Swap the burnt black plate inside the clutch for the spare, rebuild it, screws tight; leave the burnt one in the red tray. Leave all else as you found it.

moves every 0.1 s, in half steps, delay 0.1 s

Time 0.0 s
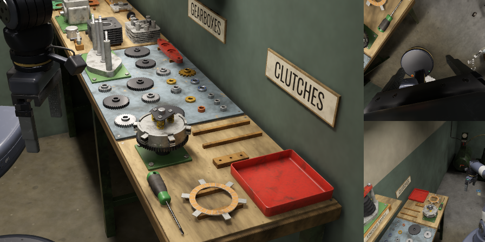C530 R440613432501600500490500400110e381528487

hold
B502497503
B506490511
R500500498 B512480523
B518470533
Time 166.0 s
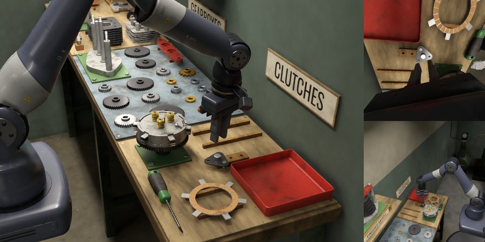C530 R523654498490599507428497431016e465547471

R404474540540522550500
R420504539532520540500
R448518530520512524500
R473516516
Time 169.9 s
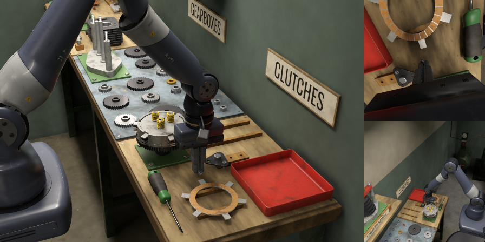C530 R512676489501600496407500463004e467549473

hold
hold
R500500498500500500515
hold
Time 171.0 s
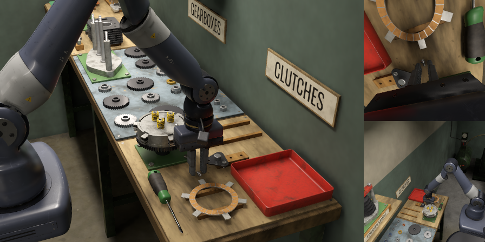C530 R512677489501600496407500463019e467549473

R501492496521500508500
R501490494534500514500
R499490494544500518500
R501490492549500521500
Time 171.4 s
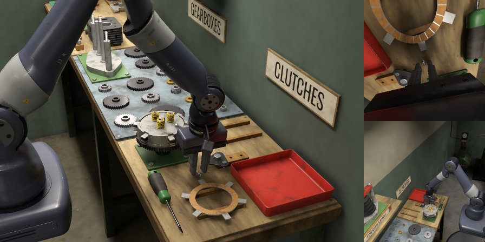C530 R512675489493599515407499463019e469549468

R501492492553500521500
R503494494552500519500
R503496496548500518500
R501498496538498515500
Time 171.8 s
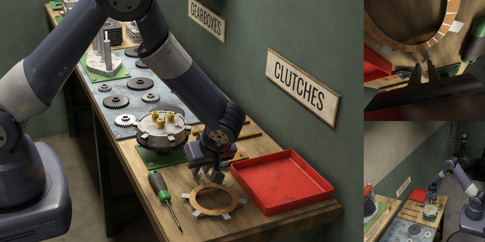C530 R513674487480584550407500462019e476554456

R501498496527500511500
R498498500513500504500
hold
hold
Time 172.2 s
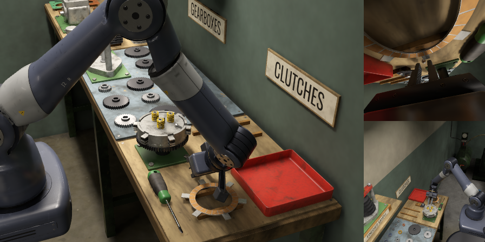C530 R513674486474573563408500462019e482561450

hold
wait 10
R498502502500508502500
R497504504500514502500
R498506502
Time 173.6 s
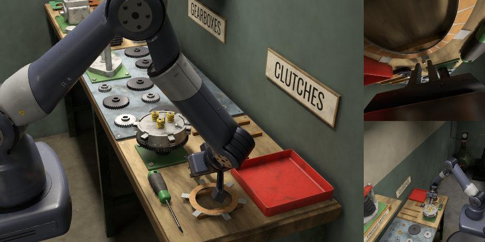C530 R513674487476573564406499465019e482561450

R498506500
hold
hold
R498498500500500500489
hold
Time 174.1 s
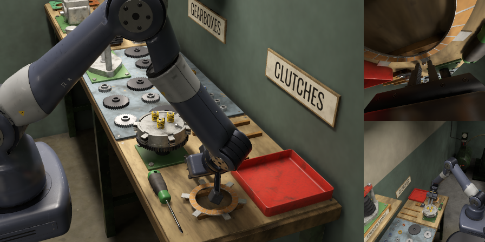C530 R513675487477573564405499468019e482561450

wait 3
R500500500500500500497
hold
hold
R500490500494502497500
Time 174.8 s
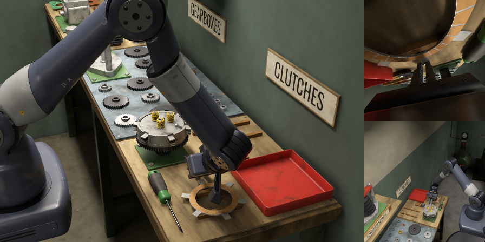C530 R513675487477573564405499468010e482561450

R500478502487506494500
R503470507475510492500
R507470509465514490500
R509472516457516489500
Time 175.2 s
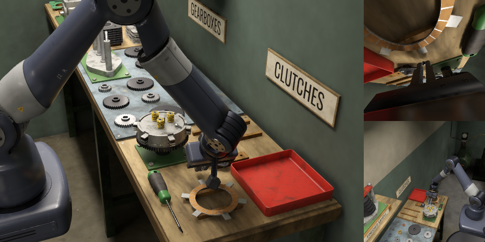C530 R514671488484582555404499473010e477555453

R513474518453516490500
R518478523449518489500
R524482528445520490500
R525486533443520492500
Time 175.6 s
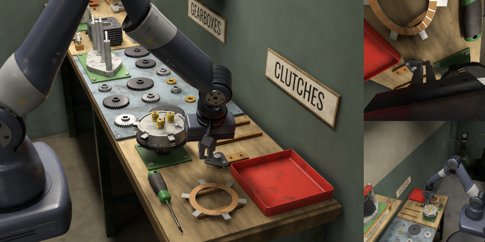C530 R517666493496597523401500486010e466546463

R527492533442522494500
R525498531444522496500
R524502526446522497500
R521506522447520499500
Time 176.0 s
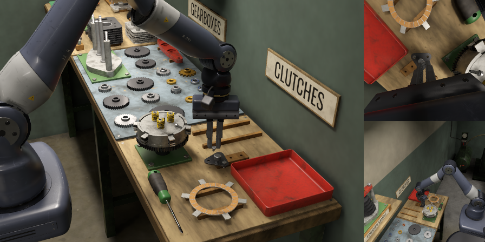C530 R522665501500598481400500502010e466551479

R515510519453518502500
R512514514459516503500
R507514507467512502500
R504512503479508503500
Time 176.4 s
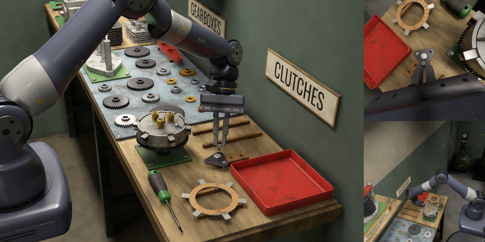C530 R526667505494586450401501515010e473566493

R500508500
hold
R498500498
R500500498
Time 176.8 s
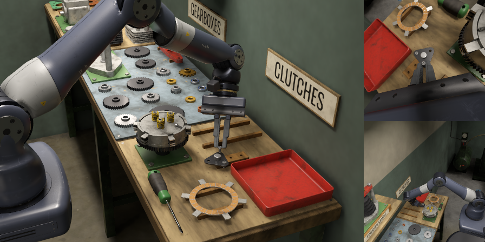C530 R526669505492583445401502517010e475572497

hold
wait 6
R496500497
R494500497
hold
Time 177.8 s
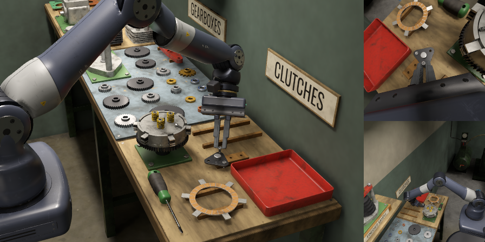C530 R526669505492583445401501517010e475572497

R498502498
R498506498
R498508498
R498510498
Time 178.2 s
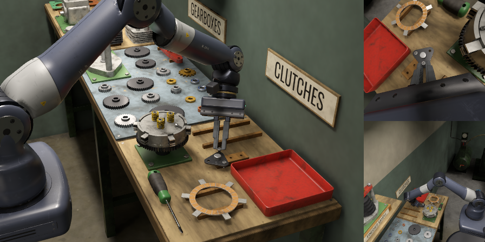C530 R526670505492583445401501517010e475572497

hold
hold
hold
hold
R498500498500500500508
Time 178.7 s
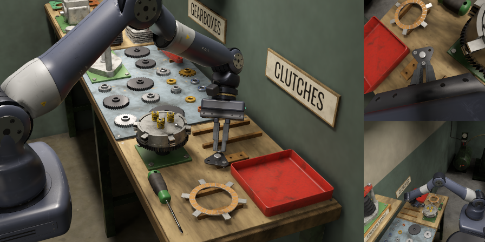C530 R526671505492583445401502517010e475573497

hold
R500498498
hold
hold
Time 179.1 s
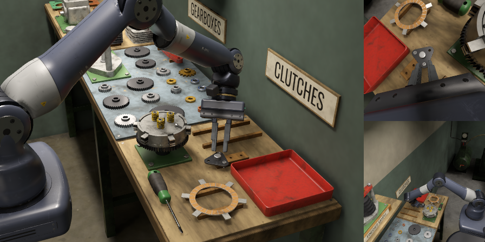C530 R526672505492583445401501517018e475573497

hold
R498478498
R498458500502496500500
R502452500510484500500
R504454503522468500500
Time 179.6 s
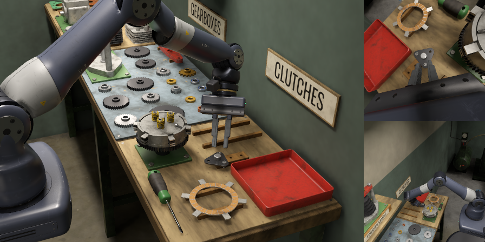C530 R526667505492583445401501516018e474570496

R505442507536448502500
R504428511545432508510
R500424510548426514500
R494426511546422518500
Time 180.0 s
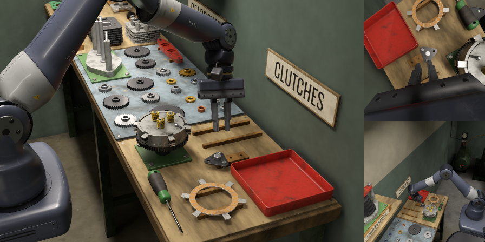C530 R527655507507594467402500479018e465553487

R480436511535418520500
R466448510525414521500
R450470510513412517500
R436486507505408509500
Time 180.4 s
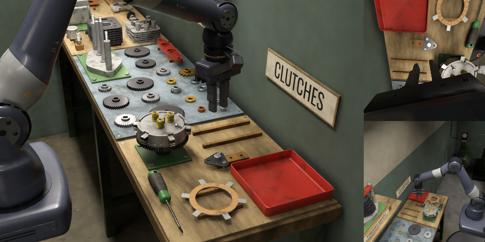C530 R523641509503600497432500427028e456542475

R428496508501406504500
R428498506500408502500
R430498506500408500500
R432500506500410500500
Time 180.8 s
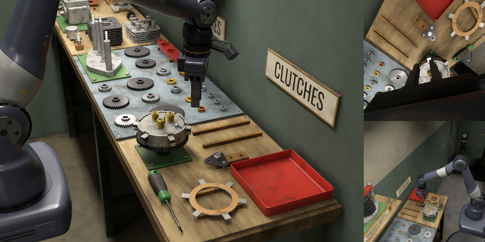C530 R508639511500600500495500400028e447537473

R440506504500416502500
R453512504502422502500
R473518501502440502500
R490520498500460502500
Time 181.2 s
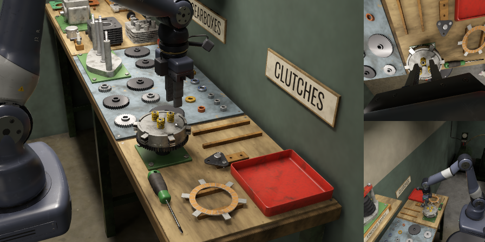C530 R495641513500600500556500417028e440534472

R498514498500480500500
R500504498500494500500
hold
hold
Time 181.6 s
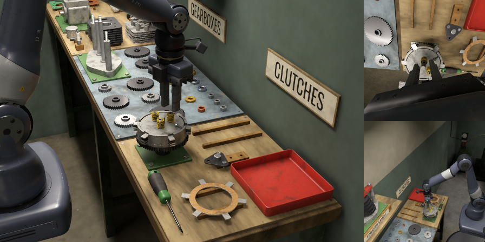C530 R494644513500600500571500429028e441534473

hold
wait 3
R500510500
R500522500
R498526500
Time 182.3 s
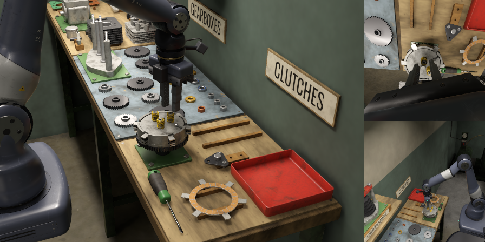C530 R494644513500600500570500429028e441534473

R498522500502500498500
R498512498
hold
hold
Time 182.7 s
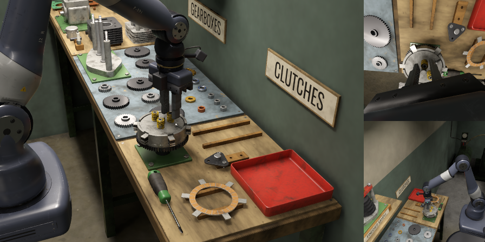C530 R494649513500600500570500429028e443535475

R500500500500500500485
hold
hold
R498498498
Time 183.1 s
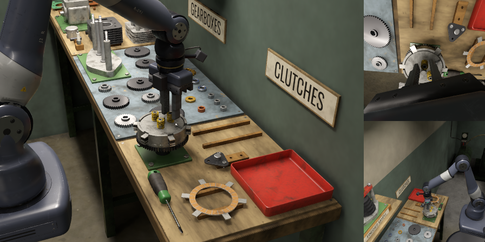C530 R494650513500600500570500429028e443536475

hold
hold
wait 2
R500478498500500500495
R500456498
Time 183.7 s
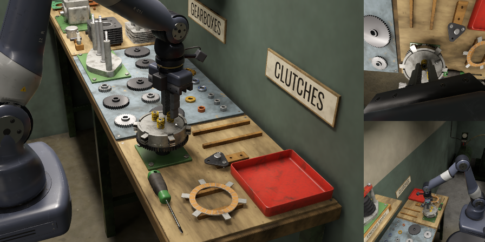C530 R494649513500600500570500429017e443536475

R500448498
R501452496500502500500
R511462486500512500500
R522472469500520500500
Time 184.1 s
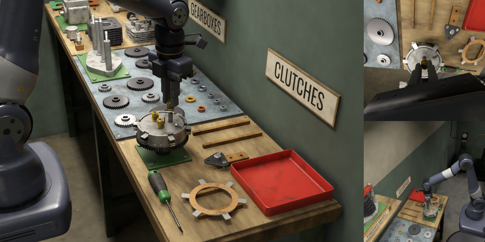C530 R494640513500600500570500429017e439533471

R535486451500524500500
R545500439500524500500
R553524428500524500500
R556548424500526500500
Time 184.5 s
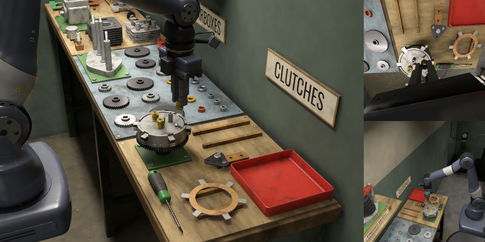C530 R501636503500600501557500418017e440533467

R548574435498524500500
R535592451498518500500
R520600469500512498500
R511596482500508498500
